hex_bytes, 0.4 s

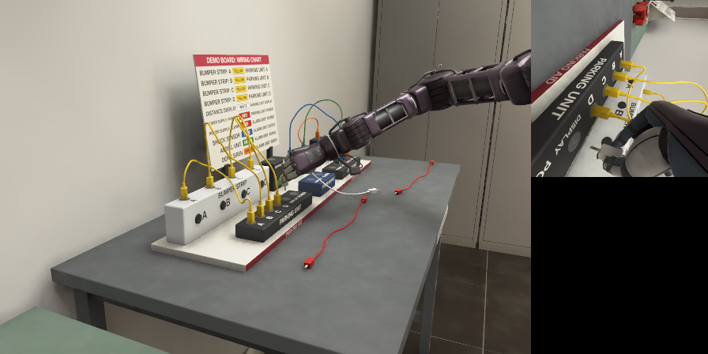R 51 294 1077, -60 60 53, -66 0 -75, 2, tips 13 29 104, 14 50 106, 5 38 53, -8 36 47, -18 35 43. Base. Camera 396, 0 26 97, 100 1 0

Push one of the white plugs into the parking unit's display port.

86C7E38297E77BB823FFB800800800800800800800800800800800800800800800800800800
